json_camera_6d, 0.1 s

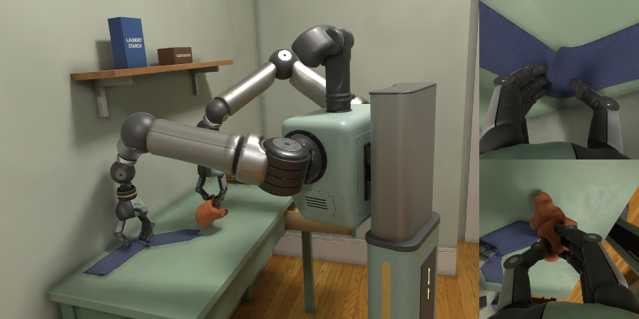R -83 134 1337, 8 97 24, 99 -6 -10, 9, tips 0 -20 143, 23 1 145, 0 7 147, -23 1 145. L -338 262 1302, 11 96 26, -75 25 -61, 36, tips 0 26 143, 23 -28 146, 0 -28 146, -23 -28 146. Base. Camera 1362, -8 -97 -24
{"right": {"position": [-0.083, 0.134, 1.337], "rotation": [0.082, -0.250, 0.965, 0.993, -0.061, -0.101], "gripper": 0.009, "thumb": [0.000, -0.020, 0.143], "index": [0.023, 0.001, 0.145], "middle": [0.000, 0.007, 0.147], "ring": [-0.023, 0.001, 0.145]}, "left": {"position": [-0.338, 0.262, 1.302], "rotation": [0.650, 0.125, -0.749, -0.752, 0.248, -0.611], "gripper": 0.036, "thumb": [0.000, 0.026, 0.143], "index": [0.023, -0.028, 0.146], "middle": [0.000, -0.028, 0.146], "ring": [-0.023, -0.028, 0.146]}, "base": [0.000, 0.000, 0.000]}

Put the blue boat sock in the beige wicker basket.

{"right": {"position": [-0.083, 0.134, 1.337], "rotation": [0.083, -0.250, 0.965, 0.993, -0.060, -0.101], "gripper": 0.000, "thumb": [0.000, -0.008, 0.139], "index": [0.023, -0.003, 0.143], "middle": [0.000, -0.002, 0.143], "ring": [-0.023, -0.003, 0.143]}, "left": {"position": [-0.337, 0.263, 1.302], "rotation": [0.649, 0.124, -0.750, -0.752, 0.254, -0.608], "gripper": 0.019, "thumb": [0.000, 0.015, 0.141], "index": [0.023, -0.020, 0.145], "middle": [0.000, -0.021, 0.145], "ring": [-0.023, -0.021, 0.145]}, "base": [0.000, 0.000, 0.000]}
